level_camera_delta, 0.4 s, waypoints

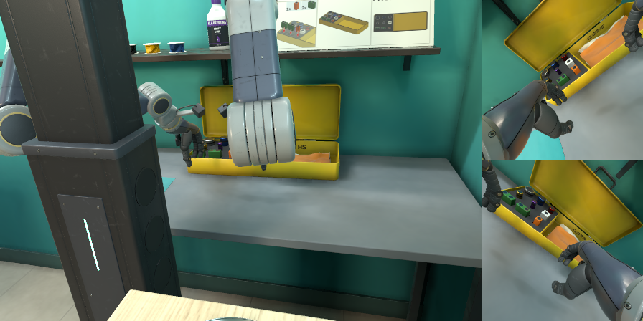R 43 383 891, -3 100 4, 18 -4 98, 42, tips 15 18 124, 24 76 125, 6 76 125, -10 41 66, -22 39 59. L -162 384 942, 5 100 2, -30 4 -95, 42, tips 15 -18 124, 24 -76 125, 6 -75 125, -10 -41 66, -21 -39 60. Base. Camera 480, -2 39 92, 100 6 0

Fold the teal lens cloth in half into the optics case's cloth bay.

R413510485498498499502t500499500i500501500m500500500r500500500l500500500 L413511485499504503502t500501500i500499500m500500500r500500500l501500500 B500500500
